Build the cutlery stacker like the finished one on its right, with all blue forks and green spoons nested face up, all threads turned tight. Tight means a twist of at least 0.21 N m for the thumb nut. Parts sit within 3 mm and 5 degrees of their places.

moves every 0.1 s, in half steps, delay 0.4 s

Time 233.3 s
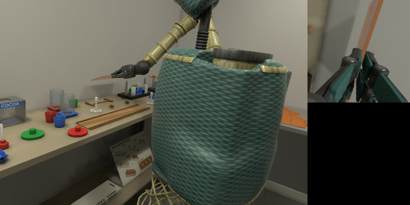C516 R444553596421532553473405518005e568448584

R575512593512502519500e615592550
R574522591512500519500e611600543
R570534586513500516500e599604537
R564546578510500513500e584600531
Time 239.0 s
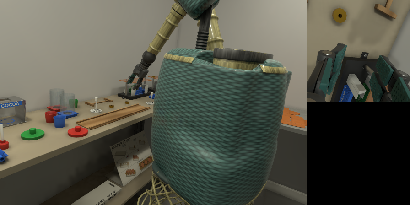C516 R471569606461588526424453546050e552426541

R488542475487498479500
R500518489
hold
R499500498500500500500
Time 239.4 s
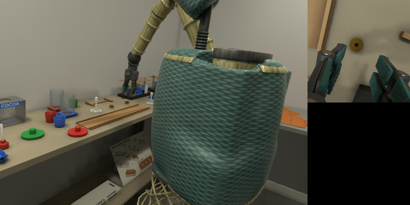C516 R465582596494600504414493551050e524434532

hold
R500500500
hold
hold
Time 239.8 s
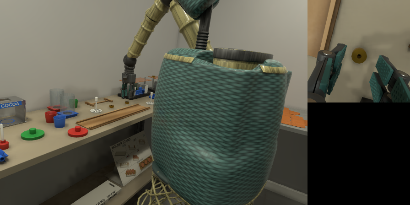C516 R464585594500600501414500551050e517439532

R501502502
hold
hold
hold
R498524496500500500492
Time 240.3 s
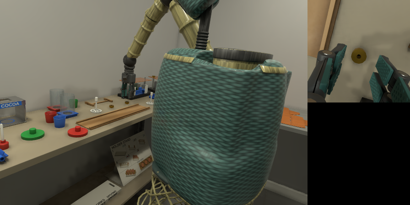C516 R464585594500600501414500551050e517439532

R498546496
R498554496
R499544498
R501526497500500500500
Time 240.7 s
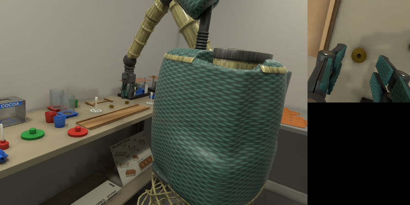C516 R464586594500600501414500551050e517439533

hold
hold
hold
hold
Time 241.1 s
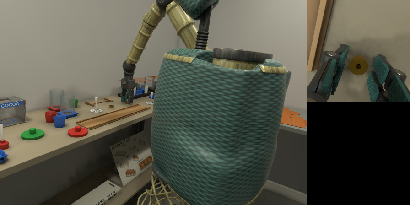C516 R464596593500600500414500551042e512443537

R500500500500500500460
R500500500500500500460
R500500500500500500460
hold
hold
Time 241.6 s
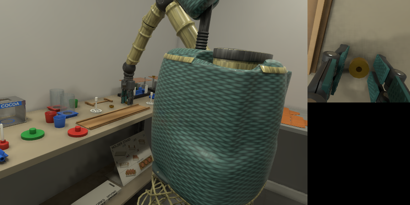C516 R464597593500600500414500551042e512444538

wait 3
R500494500
R499472503500498500500e509488485
R500444504500494500500e523474478
R499416513500476500500e546464486
R498400527500454500500e564460504
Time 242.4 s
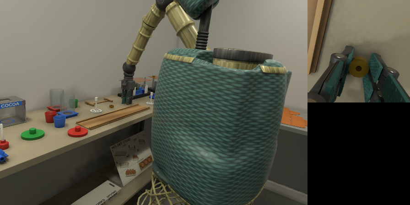C516 R464597593500600500414500551027e512444538

R498398542498436501500e579464528
R496400554498422501500e585472550
R494408565498416501500e584486567
R493418578500414500500
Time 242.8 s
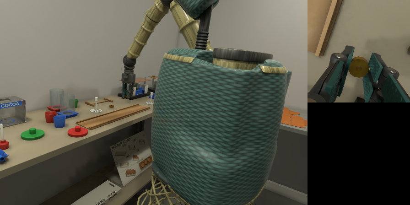C516 R464583595500600501408500539027e518439535

R491442590500420500500
R493466594500432500500
R493492578500452500500e535536585
R495508556500472500500e527536571
